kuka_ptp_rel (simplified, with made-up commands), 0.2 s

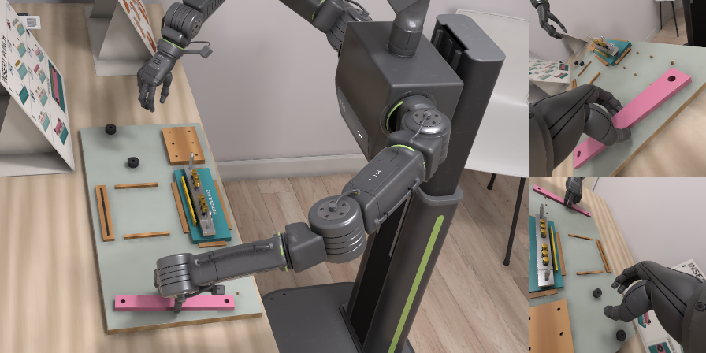R joints 116 57 -122 108 94 -40 9, 534 -200 174, 0 0 -100, 77 64 0, 30, tips 13 18 105, 20 61 105, 5 61 105, -8 34 56, -18 33 50. L joints 81 42 -103 52 135 -73 -101, 565 285 28, 0 0 -100, 14 99 0, 27, tips 13 -20 104, 20 -59 105, 6 -59 105, -8 -34 53, -17 -33 49. Torso joints 689. Base. Camera 827 1305 1208, -29 -73 -62, -96 26 14

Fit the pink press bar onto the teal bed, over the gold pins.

R: PTP_REL {A1 0.03, A2 0.02, A3 -0.01, A4 0.06, A5 -0.05, A6 0.00, A7 0.06}
R: GRIP(30.1)
L: PTP_REL {A1 1.09, A2 1.50, A3 0.19, A4 2.46, A5 -0.17, A6 0.72, A7 1.79}
L: GRIP(12.0)
L: SET_index({index_x -0.1, index_y 2.5, index_z -0.2})
L: SET_middle({middle_x -0.8, middle_y 2.2, middle_z -0.2})
L: SET_ring({ring_x 0.1, ring_y 0.0, ring_z -1.4})
L: SET_little({little_x 0.4, little_y 0.0, little_z -1.2})
